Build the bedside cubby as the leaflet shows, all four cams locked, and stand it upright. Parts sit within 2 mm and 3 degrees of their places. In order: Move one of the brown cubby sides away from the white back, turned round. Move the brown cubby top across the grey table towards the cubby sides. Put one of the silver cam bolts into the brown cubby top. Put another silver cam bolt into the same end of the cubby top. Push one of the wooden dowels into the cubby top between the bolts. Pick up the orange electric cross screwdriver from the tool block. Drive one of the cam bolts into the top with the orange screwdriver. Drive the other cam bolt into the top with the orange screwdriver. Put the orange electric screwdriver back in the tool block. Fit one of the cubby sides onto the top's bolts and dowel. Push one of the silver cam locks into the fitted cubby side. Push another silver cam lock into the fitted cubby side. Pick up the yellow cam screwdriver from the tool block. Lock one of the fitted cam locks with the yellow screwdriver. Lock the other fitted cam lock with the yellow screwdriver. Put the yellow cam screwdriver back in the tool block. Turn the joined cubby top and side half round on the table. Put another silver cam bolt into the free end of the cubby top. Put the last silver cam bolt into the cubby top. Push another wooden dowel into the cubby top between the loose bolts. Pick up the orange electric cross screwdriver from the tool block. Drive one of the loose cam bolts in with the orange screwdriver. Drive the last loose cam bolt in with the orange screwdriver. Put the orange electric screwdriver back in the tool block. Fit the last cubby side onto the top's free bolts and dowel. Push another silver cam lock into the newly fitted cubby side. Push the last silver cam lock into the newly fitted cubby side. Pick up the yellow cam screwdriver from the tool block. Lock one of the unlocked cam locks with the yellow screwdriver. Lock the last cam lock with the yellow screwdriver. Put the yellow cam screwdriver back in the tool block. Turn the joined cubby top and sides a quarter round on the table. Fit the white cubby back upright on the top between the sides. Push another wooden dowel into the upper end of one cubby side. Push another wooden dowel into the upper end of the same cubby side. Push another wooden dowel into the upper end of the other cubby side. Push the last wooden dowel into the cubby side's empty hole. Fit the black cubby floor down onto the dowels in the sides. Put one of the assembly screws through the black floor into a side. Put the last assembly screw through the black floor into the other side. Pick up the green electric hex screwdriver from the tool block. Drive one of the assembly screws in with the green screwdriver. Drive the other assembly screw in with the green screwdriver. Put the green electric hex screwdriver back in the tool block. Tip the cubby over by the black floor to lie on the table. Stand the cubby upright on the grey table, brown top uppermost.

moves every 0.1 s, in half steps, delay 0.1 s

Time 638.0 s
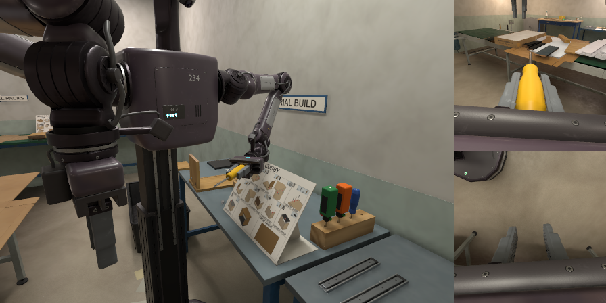C513 R457545317500600500561500421036e386465334 L504555423452507413413506549027e554482522

L579430515505490506500
L578432513505492506500
L580436514506490508500
L586440516507486510500
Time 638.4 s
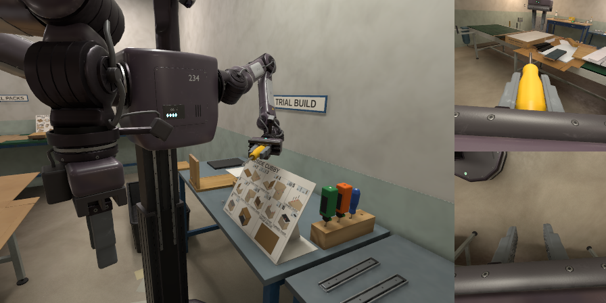C513 R457545317500600500561500421036e387465334 L522540426457509410410499543027e538464530

L591452517510484511500e440486523
L597466519513480513500e453502521
L599482520515476517500e470510515
L602494521518474518500e485514510
